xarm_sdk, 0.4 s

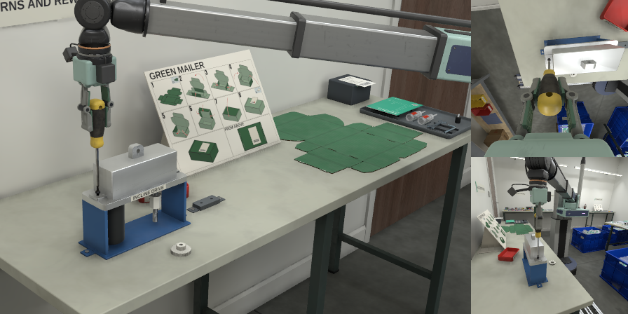R 825 -631 1075, 0 0 -100, -100 4 0, 31. Camera 1678 520 1581, -69 -62 -38, -68 73 5
arm.set_servo_cartesian([825.1, -630.8, 1074.8, -179.9, 0.2, -92.4])
arm.set_gripper_position(272)

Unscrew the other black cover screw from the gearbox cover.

arm.set_servo_cartesian([821.5, -629.8, 1131.3, -180.0, 0.2, -100.1])
arm.set_gripper_position(242)
